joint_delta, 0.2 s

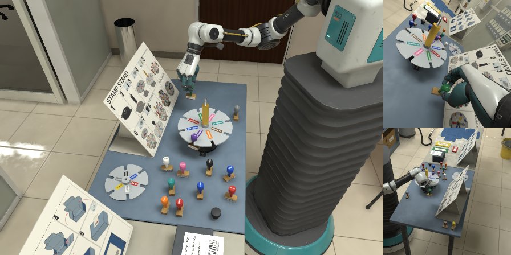R joints 5 38 110 60 -79 -31, 433 -312 148, 0 0 -100, 70 71 0, 14, tips 15 34 123, 25 63 125, 5 63 124, -10 43 56, -22 42 51. Torso joints 445. Base. Camera 712 628 888, -20 -68 -71, -95 30 -1

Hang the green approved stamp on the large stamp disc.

R556422462519385336486t503527488i497484494m500485493r500499500l500499501 B500500500
